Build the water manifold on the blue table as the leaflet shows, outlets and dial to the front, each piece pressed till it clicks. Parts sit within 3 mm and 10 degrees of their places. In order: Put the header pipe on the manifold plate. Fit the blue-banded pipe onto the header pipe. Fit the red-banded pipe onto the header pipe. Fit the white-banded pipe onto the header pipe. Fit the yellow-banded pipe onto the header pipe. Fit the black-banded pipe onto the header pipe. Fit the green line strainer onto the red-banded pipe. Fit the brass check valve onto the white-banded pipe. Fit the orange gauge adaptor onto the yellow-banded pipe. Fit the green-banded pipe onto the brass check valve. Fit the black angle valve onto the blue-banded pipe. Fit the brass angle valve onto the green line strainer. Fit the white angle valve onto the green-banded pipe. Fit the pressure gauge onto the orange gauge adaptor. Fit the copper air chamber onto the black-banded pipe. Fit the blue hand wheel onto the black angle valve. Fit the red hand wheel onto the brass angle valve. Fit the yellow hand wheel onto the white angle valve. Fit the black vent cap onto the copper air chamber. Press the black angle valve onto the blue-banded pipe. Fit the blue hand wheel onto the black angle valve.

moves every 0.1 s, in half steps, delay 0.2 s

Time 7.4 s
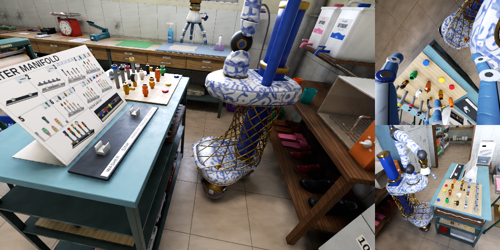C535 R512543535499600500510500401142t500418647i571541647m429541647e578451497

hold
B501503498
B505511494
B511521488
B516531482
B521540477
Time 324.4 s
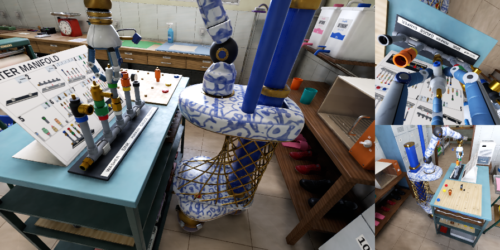C535 R442550383498600499470499405024t500481646i519511647m482510646e500461436

R502500501500508500500
R502500501500508500500
R500500500502508501500
R500500500502510501500
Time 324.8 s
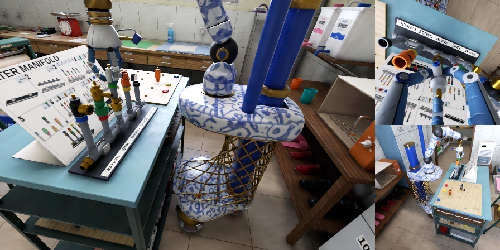C535 R443550383498600499465498406024t500481646i519510647m483511646e500461436

R500500500500510500500
R500500500500508500500
R500500500500508500500
R502500501500510500500i470487482
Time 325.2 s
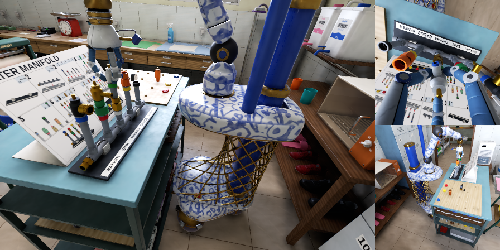C535 R443550383498600499459499409024t500481646i519510647m483511646e501461435

R502500501500510500500
R500500500500508500500
R500500500500508500500
R500500500500510500500
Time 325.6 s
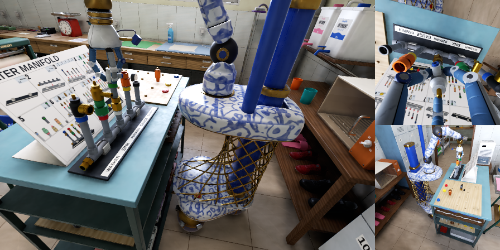C535 R443550383498600499453499412024t500481646i519510647m483511646e501461435

R500502500500510500500
R500502500500508500500
R500502500500508500500
R500502500500510500500i470488482m525483483
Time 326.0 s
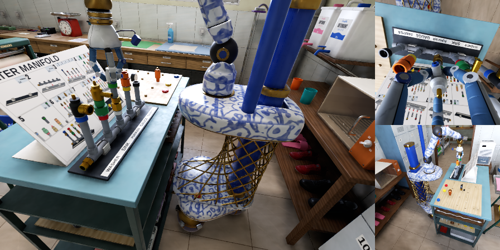C535 R443550383498600499447498415024t500481646i519510647m483511646e501461435

R500502500500510500500
R500502500500508500500
R500502500500508500500
R500502500500510500500
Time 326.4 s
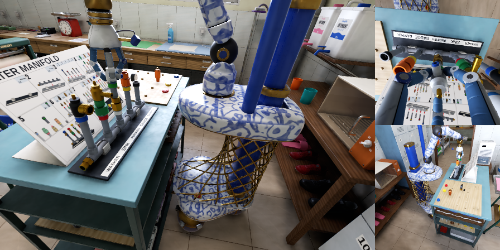C535 R443550383498600499442498419024t500481646i519510647m483511646e502461434

R500502500500510500500
R500502500500508500500i469489482
R500502500500508500500
R500502500502508501500
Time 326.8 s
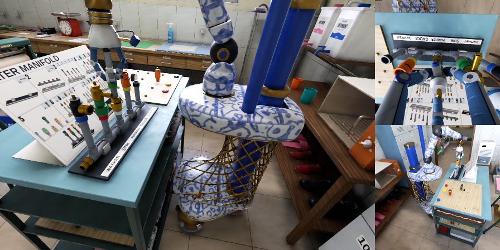C535 R443550383498600500437498422024t500481646i519510647m483511646e502460434

hold
hold
hold
R500502500500490500500t501522488i467486479m529482480
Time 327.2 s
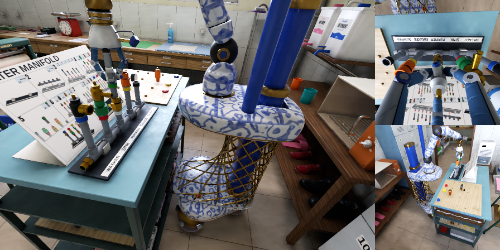C535 R443550383497600500434499425024t500481646i518511647m482510646e502460433

R500502500500480500500
R500502500500478500500m530483479
R499502502500478500500
R497502501501476498500i470483479m532485479
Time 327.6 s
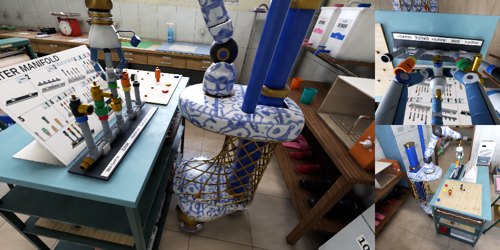C535 R443550383497600500441498419024t500482646i517512646m481509646e502460434

R498500499501476498500e490506511
R498500499500476500500i473481480m534488479
R499500502500476500500
R500500500500476500500i475480481m536490479
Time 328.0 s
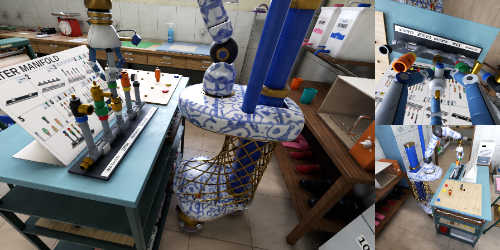C535 R443550383498600500455499410024t500482646i514514646m479506646e501461435

R500500500500478500500
R500500500498486499500i475478481m537491479
hold
R500500500500498500500i475478481m537492478
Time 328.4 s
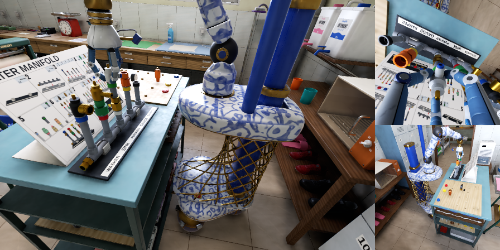C535 R443550383498600500470499405024t500482646i514514646m479507647e500461436

hold
hold
Ri474478480
hold
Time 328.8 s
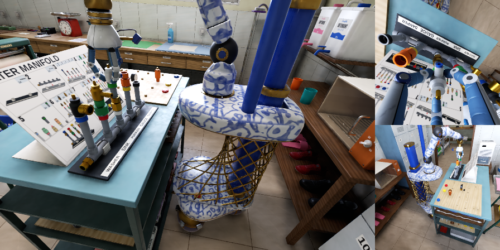C535 R443550383498600499471499404024t500482646i516512646m480508647e500461436

R500502500
Rm536490478
hold
hold
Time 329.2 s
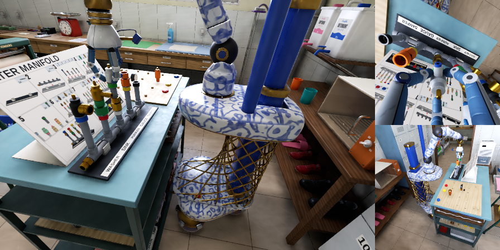C535 R443550383498600499471499404024t500482646i517511647m481510646e500462436

R500506500t499524486i469478476m537488475
R500510500
R500514500i468478476
R500516500
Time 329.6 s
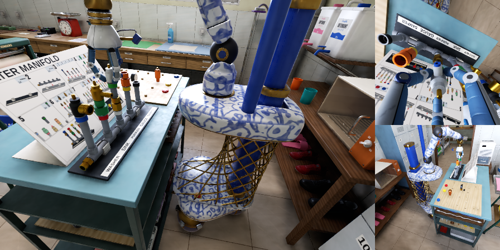C535 R443550383498600499471498404023t500482645i519510647m483511646e500462436

R500516500500504500500t500524486i465481475m532480476
R500516500500510500500
R500516500503514499500
R500516500503514499500
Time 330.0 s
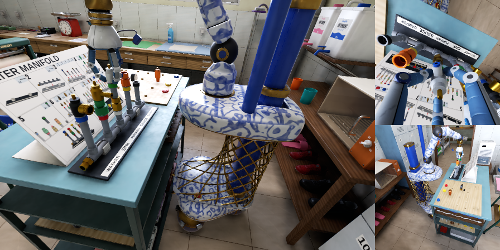C535 R443550383498600499469498405023t500482645i519510646m483511646e500461436

R500516500500514500500
R500516500500514500500
R500516500501516498500
R501516498501516498500
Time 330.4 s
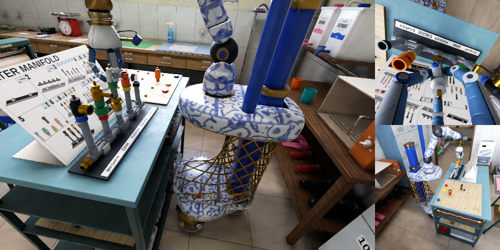C535 R443550383497600499460498409023t500482645i519509646m484511646e500461436

R501516498500514500500
R501516498500514500500
R500516500500516500500
R500516500502516501500
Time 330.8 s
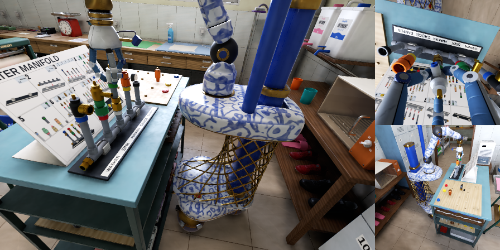C535 R443550383498600499450498413023t500482645i520508646m484512645e501461435

R500516500502516501500
R501516498501514498500
R501516498501514498500
R498516499500516500500
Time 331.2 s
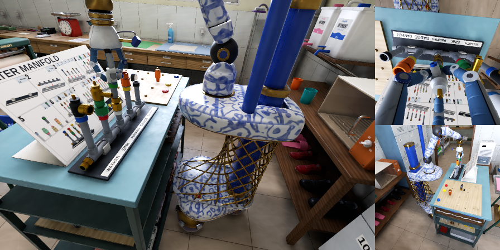C535 R443550383497600500441498419023t500482645i521507646m486513645e502461434

R498516499500516500500
R501516498500516500500
R501516498500516500500
R501516498500514500500
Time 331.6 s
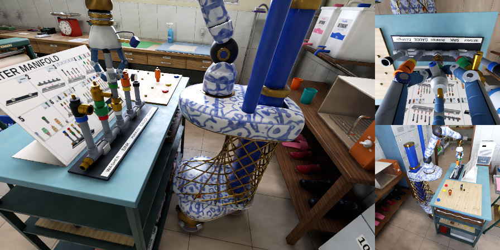C535 R443550383498600500433498425023t500482645i522506646m487513645e502461433

hold
R499516497503504499500
hold
R499516497500502500500
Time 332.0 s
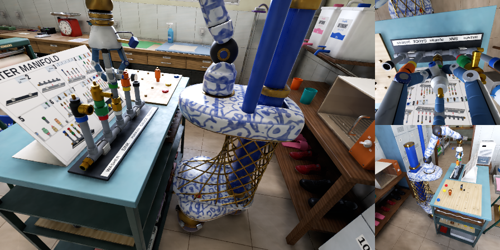C535 R443550383498600500428498430024t500482645i523506646m488514645e502460433

hold
hold
R500514500500502500500i463486476m526478479
R500514500500504500500t500522488i464487478m525479481
R498512499502506501500i465487479m524480482
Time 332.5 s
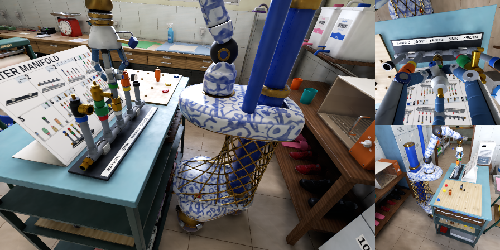C535 R443550383498600500428498431024t500482645i523506646m488514645e502460433

R498512499503506499500t500521489i466488480m523480483
R498512499500506500500t500520490i466488481
R500510500500506500500i467488481m522481484
hold
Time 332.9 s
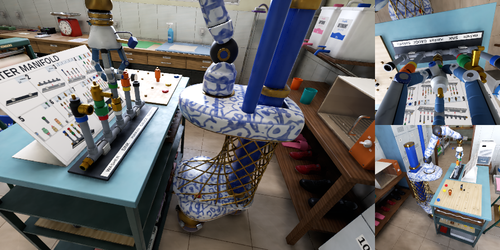C535 R443550383498600500426499433024t500482645i523506646m488514645e502460432

R498508499500504500500
R498508499500506500500
R498506499500506500500t500519490i467489482m521481485
R500506500500506500500
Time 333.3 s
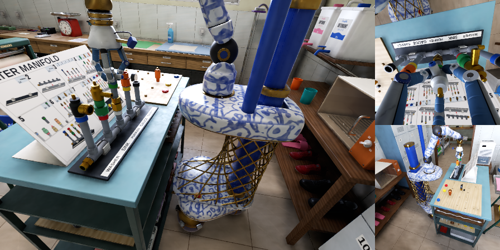C535 R443550383498600500424498435024t500482645i523506646m488514645e502460432

R500506500500506500500
R500504500502506501500
R498504499502506501500
R498504499500504500500
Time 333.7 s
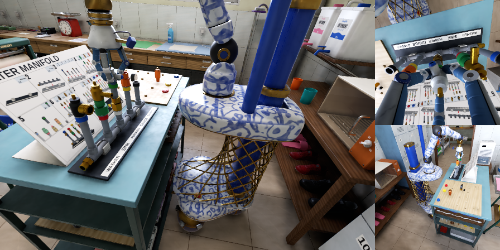C535 R443550383498600500421498438024t500482645i523506646m487514645e503460432

hold
hold
R500504500
Ri469488482m522482484
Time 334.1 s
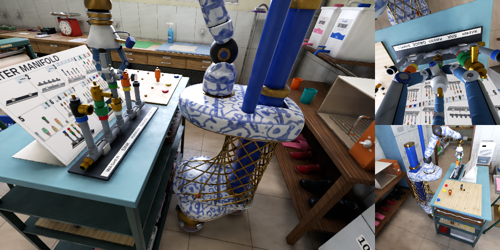C535 R443550383498600500420499440024t500482645i523506646m487513645e502460432

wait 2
R499504502500502500500
R497504501498504499500
R497504503498506499500
R497504503499506497500
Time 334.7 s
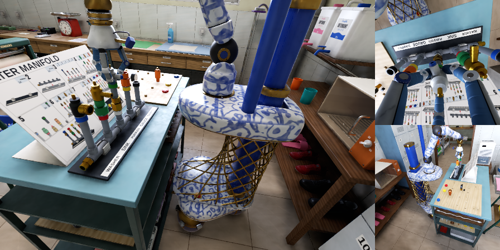C535 R443550383498600500419499441024t500482645i523506646m487513645e503460432

hold
R497504501498504499500
hold
R499504502500502500500
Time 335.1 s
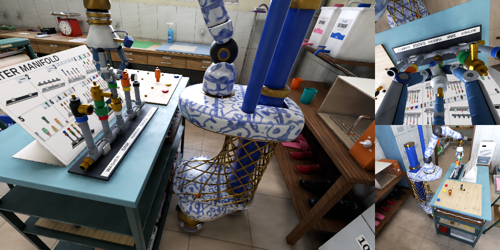C535 R442550383500600499417499444024t500482645i523506646m487513645e502460432

hold
Rm523483484
R500502500
R500500500
R500498500
R500496500t500517492i472489486m520485487
R500494500t500513494i476491489m516487490
hold
Rt500515493i475490487m517487489
Rt500517491i472489485m520485487
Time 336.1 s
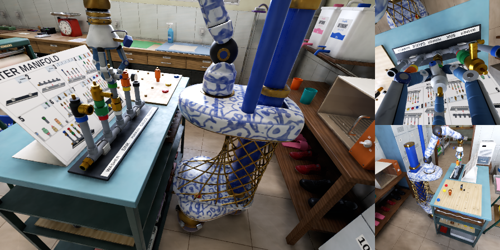C535 R442550383500600498417499445025t500481646i523506647m487513645e502460433

Rt500519490i470487483m522484485
Rt500520490i469487482m523483484
Rt500518491i472488484m520485486
Rt500514493i476491488m516488490
hold
R499494502
R499492502
Rt500515493i475490488m517487489
R502492501t500517491i473488485m520486486
Rt500519490i470487483m522484484
Rt500520489i469486482m523484483
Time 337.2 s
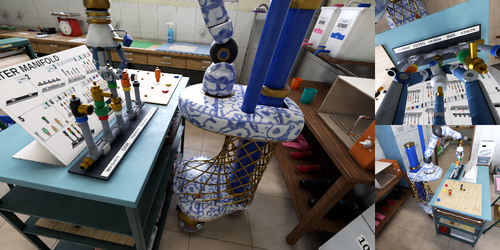C535 R442549384500600499417499445025t500481646i523506647m487513646e502460433

Rt500513494i480491491m515490491
R500496500t500502499i497498499m503498499
Rt500499500i501500500m499500500
R502498501500496500500t500499500i501501500m498501500
R502498501500490500500t500499499i501501499
R500498500500486500500t500498499i501501499m498501499
R500494500500482500500t500492500i504505499m492503500
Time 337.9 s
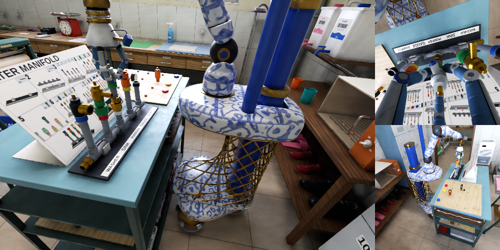C535 R442549384499600498417499444029t500479646i525507648m485514646e503460433

R499486502500478500500t500490501i504507500m489502501
R499476502500478500500i502507500
R500464500500482500500m494500500
R500456500501488498500e506498507
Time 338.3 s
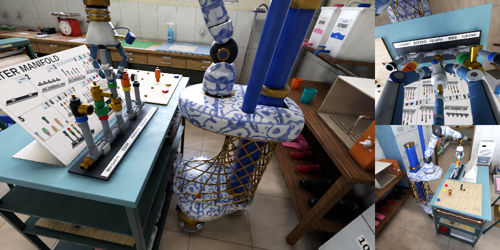C535 R442548384500600499426499433041t500472646i528511647m479517646e503460433

R500450500500492500500i499501500e504498506
R500454500500494500500e508496501
R501462498
R501474498
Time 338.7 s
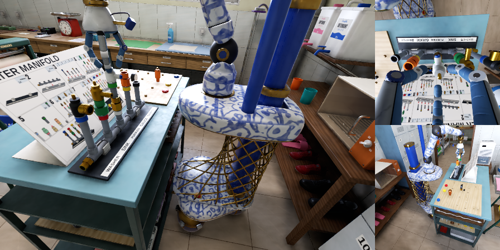C535 R442538384500600498433499426047t500468647i528515647m473517646e504459434

hold
R499496502
hold
hold
